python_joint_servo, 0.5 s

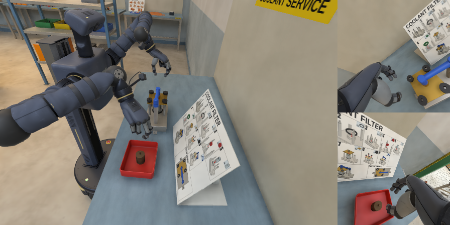R joints 146 71 -121 129 80 -96 86, 429 -336 1043, 0 0 -100, 82 -57 0, 38, tips 15 20 124, 24 73 126, 6 73 125, -10 40 66, -21 39 59. L joints 139 32 -102 120 96 -84 93, 427 73 1097, 0 -1 -100, -99 -12 0, 40, tips 15 -19 124, 24 -74 126, 6 -74 125, -10 -40 66, -21 -39 60. Torso joints 591. Base. Camera 571 -768 1497, -7 78 -62, 99 14 6
right.servo_j([2.550, 1.240, -2.103, 2.260, 1.403, -1.679, 1.500])
right.gripper.move(0.038)
right.move_thumb(0.015, 0.020, 0.124)
right.move_index(0.024, 0.073, 0.126)
right.move_middle(0.006, 0.073, 0.125)
right.move_ring(-0.010, 0.040, 0.066)
right.move_little(-0.021, 0.039, 0.059)
left.servo_j([2.435, 0.551, -1.777, 2.100, 1.683, -1.465, 1.620])
left.gripper.move(0.040)
left.move_thumb(0.015, -0.019, 0.124)
left.move_index(0.024, -0.074, 0.126)
left.move_middle(0.006, -0.074, 0.125)
left.move_ring(-0.010, -0.040, 0.066)
left.move_little(-0.021, -0.039, 0.060)
torso.move(0.591)
base.move(0.000, 0.000, 0.000)

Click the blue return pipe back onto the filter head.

right.servo_j([2.550, 1.239, -2.103, 2.260, 1.403, -1.680, 1.501])
right.move_ring(-0.010, 0.041, 0.065)
left.servo_j([2.444, 0.626, -1.786, 2.132, 1.680, -1.475, 1.574])
left.move_thumb(0.015, -0.020, 0.124)
left.move_index(0.024, -0.075, 0.126)
left.move_ring(-0.010, -0.040, 0.065)
left.move_little(-0.021, -0.039, 0.059)
